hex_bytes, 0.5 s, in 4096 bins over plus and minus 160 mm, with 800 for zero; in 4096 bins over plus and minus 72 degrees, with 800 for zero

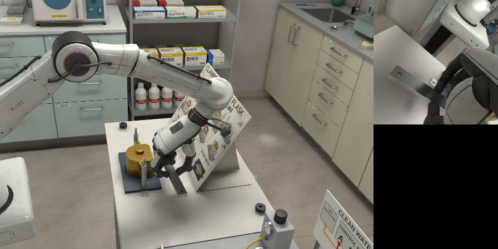R -4 760 934, 0 100 2, -94 0 -34, 8, tips 24 44 154, 25 86 157, 9 62 95, -14 58 85, -30 58 77. Base. Camera 824, 3 52 85, 100 -6 0

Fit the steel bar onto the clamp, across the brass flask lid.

36AAA145980A802869FFF8008008008008008008008167D37F681D7D47F88107DB800800800
